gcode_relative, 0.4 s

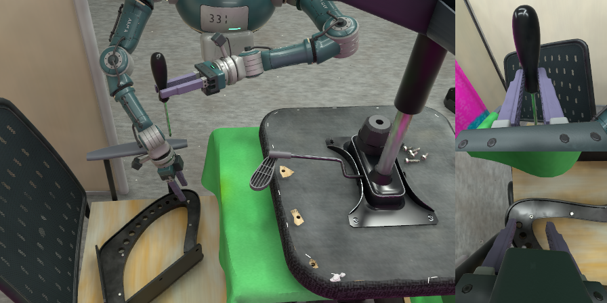R 331 -114 541, 0 31 -95, 100 0 -1, 47. L 399 -128 975, 50 -86 1, -85 -50 -18, 21. Camera 1210 28 1623, -70 -1 -72, -3 100 2

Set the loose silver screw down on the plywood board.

T1 G91 G1 X0.2 Y-0.3 Z-7.3
T2 G91 G1 X-0.2 Y0.1 Z-7.7 A0.0 B0.0 C0.0 S0.1
